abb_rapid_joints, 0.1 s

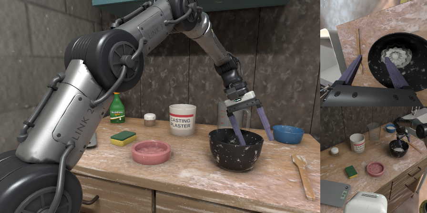R joints 19 38 13 64 -27 65 6, 496 -277 947, -10 -41 -91, 20 88 -42, 68. Camera -139 -206 1161, 92 33 -20, 34 -94 0
MoveAbsJ [19.0,37.8,12.9,64.4,-27.5,65.0,5.7], vmax, fine, tool0;
g_MoveTo 68.0;

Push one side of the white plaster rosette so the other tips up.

MoveAbsJ [21.6,39.0,13.8,64.2,-28.2,62.2,4.5], vmax, fine, tool0;
